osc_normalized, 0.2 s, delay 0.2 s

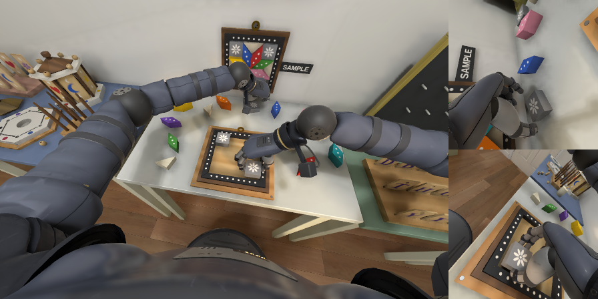R 365 -42 54, 0 0 -100, 1 100 0, 44, tips 15 13 124, 24 72 125, 7 72 125, -10 43 56, -22 42 51. L 691 -40 47, 48 15 -86, -30 95 0, 45, tips 15 -6 124, 15 -87 125, 6 -44 74, -10 -40 66, -22 -39 60. Base. Camera 121 10 491, 56 8 -83, 14 -99 0

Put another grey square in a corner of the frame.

[0.001, -0.001, -0.024, 0.000, 0.000, 0.000, 0.39, 0.000, 0.000, 0.000, 0.000, 0.000, 0.000, 0.000, 0.000, 0.000, 0.000, 0.000, 0.000, 0.000, 0.000, 0.000, 0.001, 0.003, -0.062, 0.000, 0.000, 0.000, 0.19, 0.000, -0.012, 0.000, 0.000, 0.013, 0.000, 0.000, 0.000, 0.000, 0.000, 0.000, 0.000, 0.000, 0.000, 0.000, 0.000, 0.000, 0.000]
